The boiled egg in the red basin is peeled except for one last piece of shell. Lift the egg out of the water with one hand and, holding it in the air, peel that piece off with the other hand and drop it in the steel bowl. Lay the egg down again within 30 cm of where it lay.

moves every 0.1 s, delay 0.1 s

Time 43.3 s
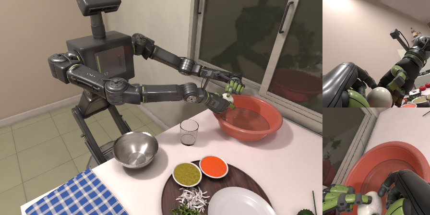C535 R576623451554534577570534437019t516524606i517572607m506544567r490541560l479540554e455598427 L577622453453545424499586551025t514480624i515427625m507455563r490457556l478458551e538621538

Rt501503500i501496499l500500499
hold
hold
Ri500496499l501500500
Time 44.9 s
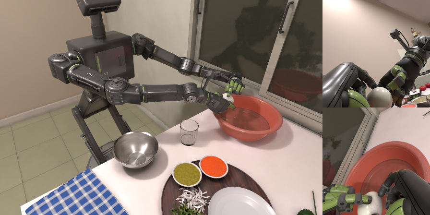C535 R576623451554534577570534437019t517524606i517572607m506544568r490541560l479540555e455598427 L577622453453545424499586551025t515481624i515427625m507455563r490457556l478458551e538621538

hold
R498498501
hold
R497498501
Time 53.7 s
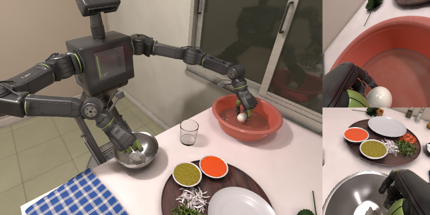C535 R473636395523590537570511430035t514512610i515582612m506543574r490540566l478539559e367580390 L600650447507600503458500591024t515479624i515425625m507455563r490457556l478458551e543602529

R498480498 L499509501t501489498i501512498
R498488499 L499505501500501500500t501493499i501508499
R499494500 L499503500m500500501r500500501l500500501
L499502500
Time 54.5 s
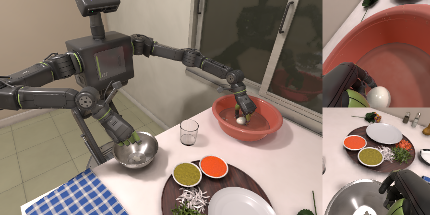C535 R473628393523590537570511430035t514512610i515582612m506543574r490540566l478539559e367578390 L600654447507600503459500591025t515480625i515425625m506455565r490457557l478458552e543604529

Lt500490498i501510498r499500500
Lt500498500i500502500m500501504r500501502l500500501
Lt500508500i500493500m500502508r500502507l501501504
Lt500511500i500491500m500500507r500501505l501503507
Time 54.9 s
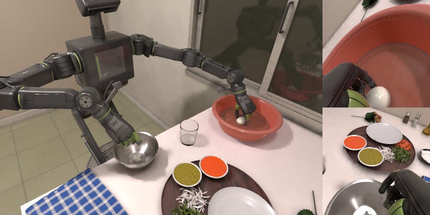C535 R473628393523590537570511430035t514512610i515582612m506543574r490540566l478539559e367578390 L600654447507600503459500591025t515480624i515425625m506456565r490458557l478458552e543604529

Lt500511500i500491500m500500506l501502505
R499499501 Lt500505500i500495500r500500502
Li500499500r500500502l500500502
Lr500500502
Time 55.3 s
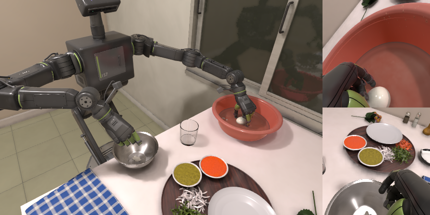C535 R473628394523590537570511430035t514512610i515582612m506543574r490540566l478539559e367578390 L600654447507600503459500591040t515491625i515415625m506457574r490459563l479461558e543604529

Lr500500502
hold
Lr500501501
hold
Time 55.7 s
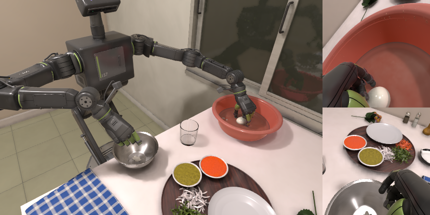C535 R473628394523590537570511430035t514512610i515582612m506543574r490540566l478539559e367578390 L600654447507600503459500591040t515491625i515416625m506457574r490459566l478461560e543604529

L499497501
L499494501
L499490501
L499485501
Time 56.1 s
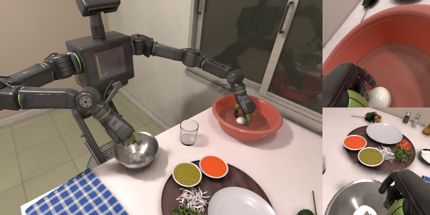C535 R473628394523590537570511430035t514512610i515582612m506543574r490540566l478539559e367578390 L600653447507600503459500591040t515491625i515416625m506457574r490460566l478461560e543603529

L498479501
L496473501
L494469502
L493465503
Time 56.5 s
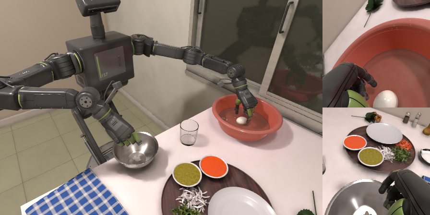C535 R473628394523590537570511430035t514512610i515582612m506543574r490540566l478539559e367578390 L599645447507600503459500591040t515491625i515416625m506457574r490460566l478461560e544601530

L492463503e503482504
L492463503
L493468503
L494476502
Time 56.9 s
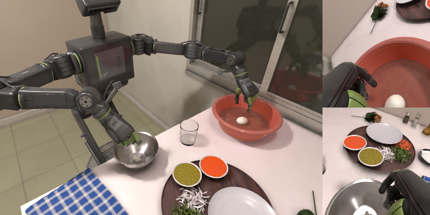C535 R473628394523590537570511430035t514512610i515582612m506543574r490540566l478539559e367578390 L596628449507600503459500591040t515491625i515416625m506457574r490460566l478461560e545592533

L496485502
hold
hold
hold
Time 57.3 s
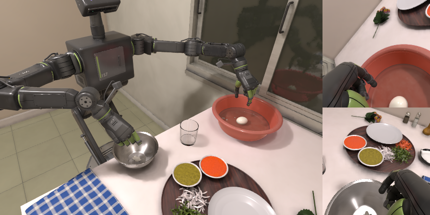C535 R473628394523590537570511430035t514512610i515582612m506543574r490540566l478539559e367578390 L595623449507600503459500591040t515491625i515416625m506457574r490460566l478461560e545591534

hold
hold
L499500500
hold
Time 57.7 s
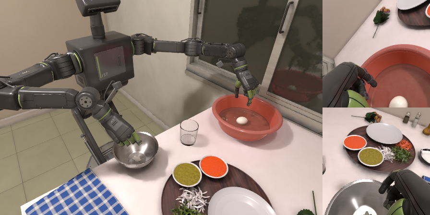C535 R473628394523590537570511430035t514512610i515582612m506543574r490540566l478539559e367578390 L595623449507600503459500591040t515491625i515416625m506457574r490460566l478461560e545591534

hold
hold
hold
hold
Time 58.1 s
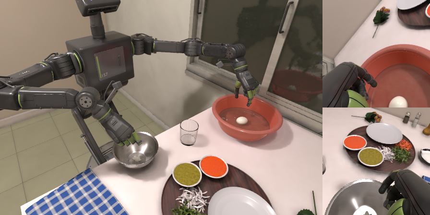C535 R473628394523590537570511430035t514512610i515582612m506543574r490540566l478539559e367578390 L595623449507600503459500591040t515491625i515416625m506457574r490460566l478461560e545591533

hold
hold
hold
hold
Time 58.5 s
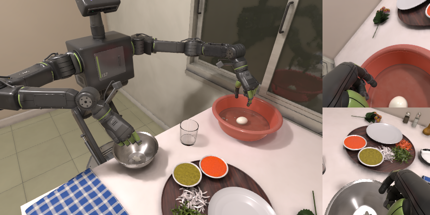C535 R473628394523590537570511430035t514512610i515582612m506543574r490540566l478539559e367578390 L595623449507600503459500591040t515491625i515416625m506457574r490460566l478461560e545591534

hold
hold
hold
hold
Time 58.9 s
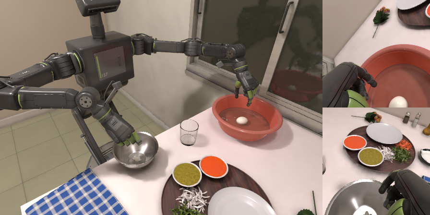C535 R473628394523590537570511430035t514512610i515582612m506543574r490540566l478539559e367578390 L595623449507600503459500591040t515491625i515416625m506457574r490460566l478461560e545591534

hold
hold
hold
hold
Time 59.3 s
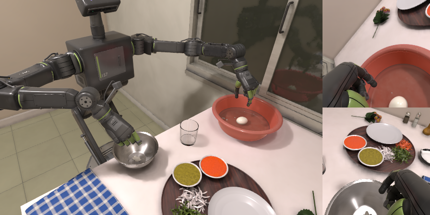C535 R473628394523590537570511430035t514512610i515582612m506543574r490540566l478539559e367578390 L595623449507600503459500591040t515491625i515416625m506457574r490460566l478461560e545591534

done
